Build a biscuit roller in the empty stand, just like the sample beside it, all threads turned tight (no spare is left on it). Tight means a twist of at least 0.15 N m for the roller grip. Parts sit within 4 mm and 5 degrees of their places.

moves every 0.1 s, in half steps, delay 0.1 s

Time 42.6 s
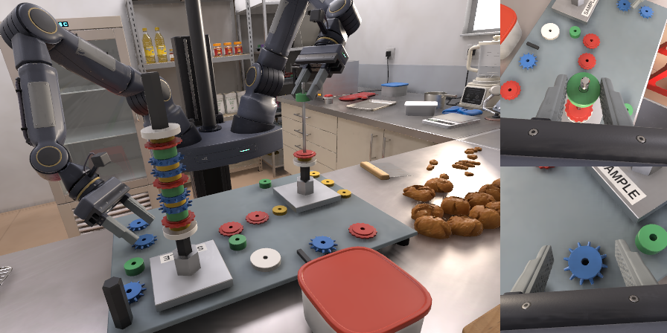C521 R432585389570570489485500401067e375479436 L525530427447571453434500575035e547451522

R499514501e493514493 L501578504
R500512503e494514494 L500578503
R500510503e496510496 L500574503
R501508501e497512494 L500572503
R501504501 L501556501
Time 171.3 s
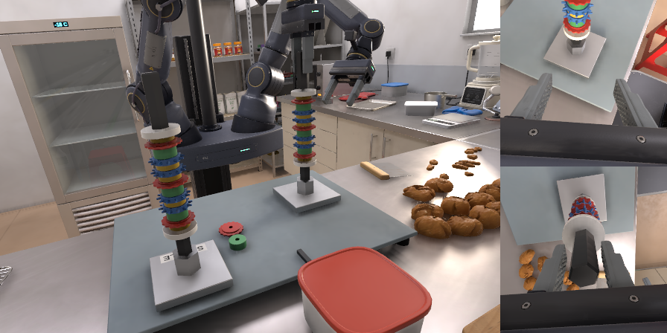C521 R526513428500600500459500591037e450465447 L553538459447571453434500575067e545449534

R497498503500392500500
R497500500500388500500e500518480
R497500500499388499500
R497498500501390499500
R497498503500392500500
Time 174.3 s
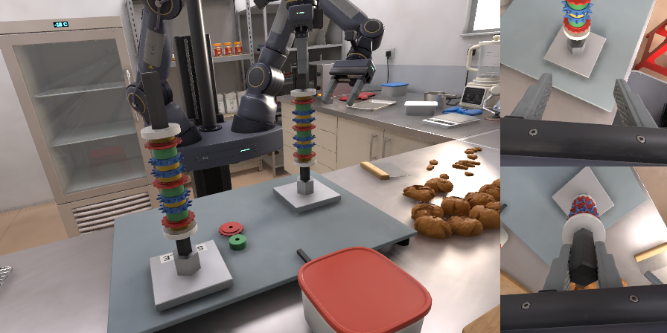C521 R526513428500600500540500592023e450462451 L553538459447571453434500575067e545449534

R497500503501608501500
R496500501501610501500
R496500501501612501500
R497500503500610500500e507496510
R497500503500610500500
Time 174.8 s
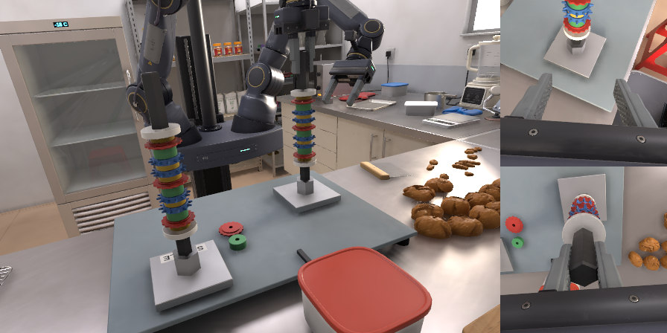C521 R526513428500600500597500526023e452460454 L553538459447571453434500575067e545449534

R496500501500612500500
R496500501500612500500
R497500500500610500500
R499500501500612500500
R497500503500610500500
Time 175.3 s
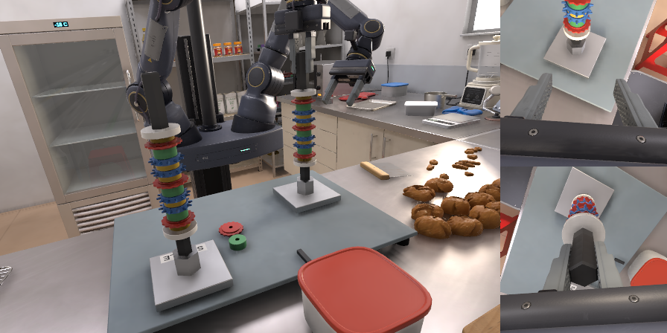C521 R526513428500600500573500431023e453459459 L553538459447571453434500575067e545449534

R496500501500608500500
R496500501500604500500
R497498500500564500500
R497498503500524500500
hold
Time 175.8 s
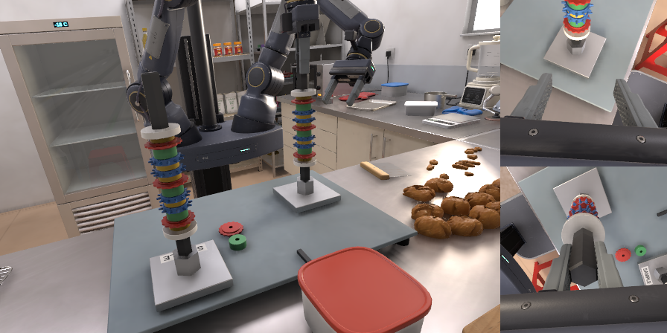C521 R526513428500600500503500400023e455458463 L553538459447571453434500575067e545449534

hold
R497498500500500500514
hold
hold
hold
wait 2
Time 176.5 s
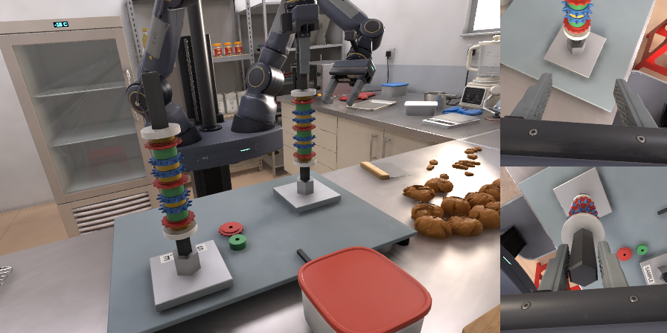C521 R526513428500600500503500400037e455458463 L553538459447571453434500575067e545449534

R497500503500492500500
R497500503500454500500
R496498501500414500500
R496498501501394499500
R496498501501392499500e489506475
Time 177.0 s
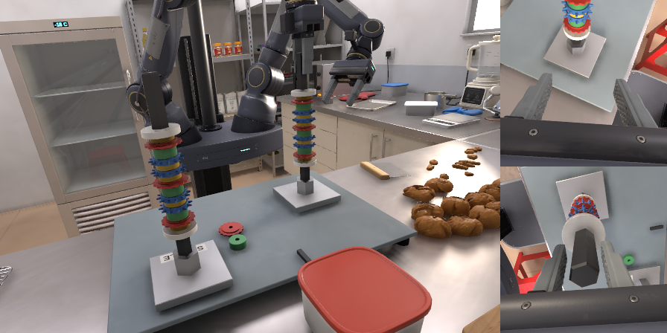C521 R526513428500600500543500410037e454458461 L553538459447571453434500575067e545449534

R497498500500390500500
R497498500500390500500
R497500503500392500500
R497500503500390500500
R497498503500392500500
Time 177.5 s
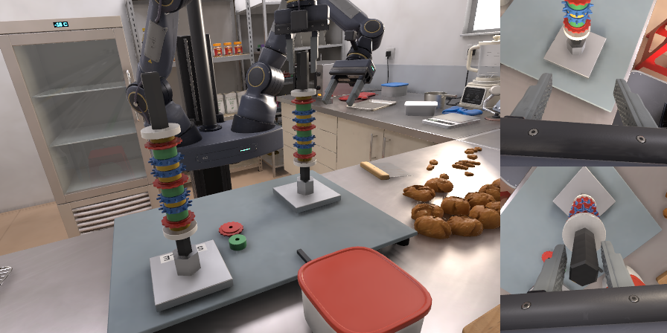C521 R526513428500600500598500478037e453460456 L553538459447571453434500575067e545449534

R497498500500390500500
R497498500501390499500
R496500501501390499500
R496500501500390500500
R497498503500392500500e499514479
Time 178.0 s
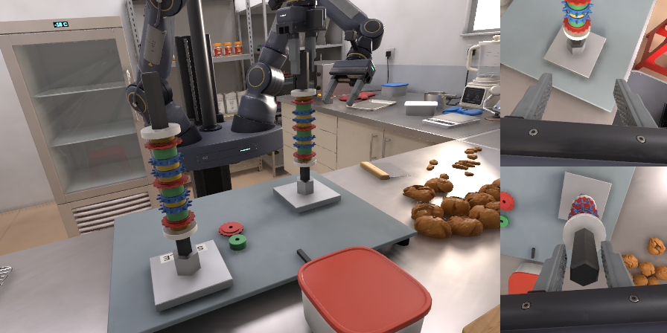C521 R526513428500600501570500571037e451461452 L553538459447571453434500575067e545449534

R499498501500392500500
R497500500499390499500
R496498501499388499500
R496498501500392500500
R497498503500390500500
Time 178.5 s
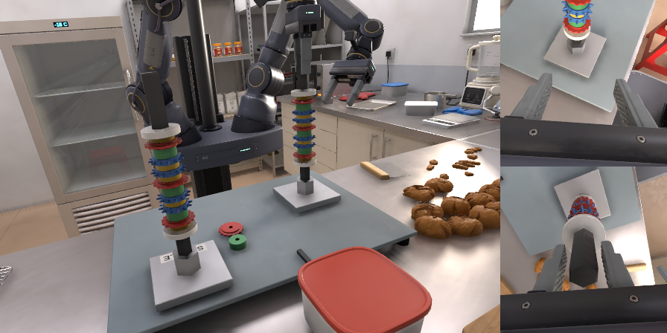C521 R526513428500600500478500598037e450464448 L553538459447571453434500575067e545449534

R499500501500390500500
R496500501500390500500
R496498501500390500500
R496498501500388500500e500518480
R499498501500390500500
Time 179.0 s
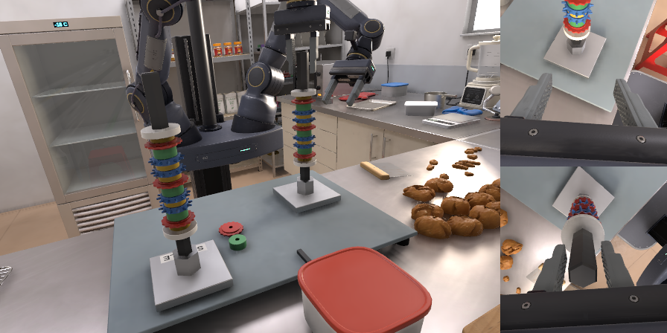C521 R526513428500600500406500534037e450467444 L553538459447571453434500575067e545449534

R499500501500390500500
R499498501500396500500
R496498501501436499500
hold
R496498501499496499500
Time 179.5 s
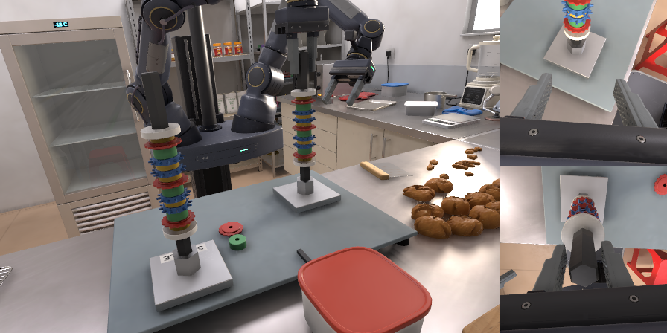C521 R526513428500600500415500448037e450470440 L553538459447571453434500575067e545449534

R499498501499500499480
R499498501500500500500
hold
hold
hold
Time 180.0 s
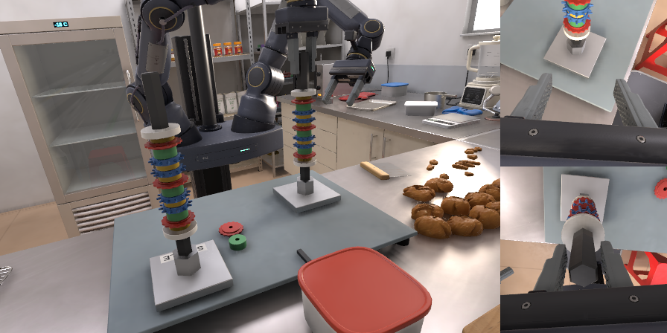C521 R526513428500600500415500447024e450470441 L553538459447571453434500575067e545449534

hold
R496500501500508500500
R496500501500546500493
R496500501500586500504
R497500503500606500500
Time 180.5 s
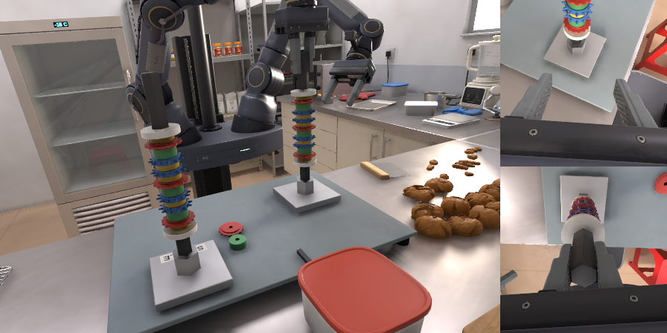C521 R526513428500600500406500467023e450469442 L553538459447571453434500575067e545449534

R497500503500608500500
R496500501500610500500e503494508
R497500500500610500500
R497500500500608500500
R496500501500610500500
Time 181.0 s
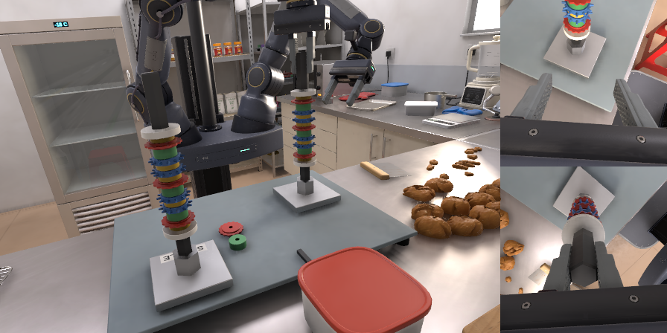C521 R526513428500600500421500561023e450466445 L553538459447571453434500575067e545449534

R496500501500612500500
R499500501500610500500
R499500501500612500500
R496500501500612500500
R496500501500610500500
